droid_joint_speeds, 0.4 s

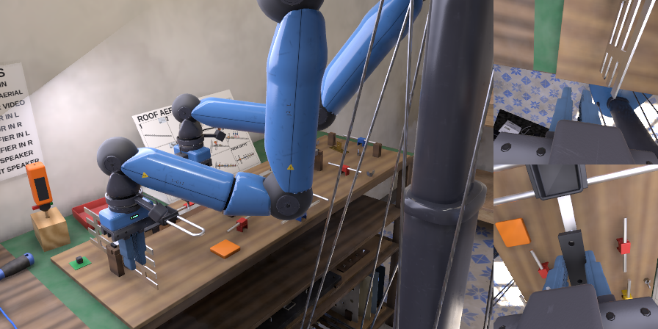R joints -42 29 70 -1 -101 -48, 474 131 135, 0 -2 -100, 100 -1 0, 27. L joints 42 -4 116 0 -112 -43, 314 430 138, 0 0 -100, -1 -100 0, 14. Torso joints 797. Base. Camera -416 831 666, 65 -65 -38, -72 -69 -4

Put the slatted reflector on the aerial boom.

[0.00, -0.01, -0.05, 0.00, 0.06, 0.01, 1.00, 0.00, 0.00, 0.00, 0.00, 0.00, 0.00, 0.86, 0.000, 0.000, 0.000, 0.000]
